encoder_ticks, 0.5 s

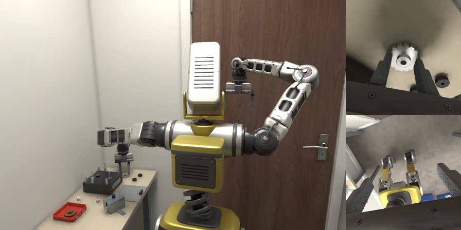R joints 148 32 -106 101 -40 98 -115, 322 -113 466, 0 0 -100, 0 -100 0, 110. L joints 50 71 -69 64 -90 77 23, 381 545 23, -12 -8 -99, 55 -84 0, 38. Torso joints 443. Base. Camera -868 -159 707, 93 29 -23, 29 -96 -2
3735,2416,839,3198,1597,3167,743,110,2620,2859,1266,2773,1023,2925,2310,38,443,0,0,2048

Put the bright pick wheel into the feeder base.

3736,2417,839,3199,1597,3167,744,110,2625,2866,1268,2784,1022,2933,2315,0,443,0,0,2048
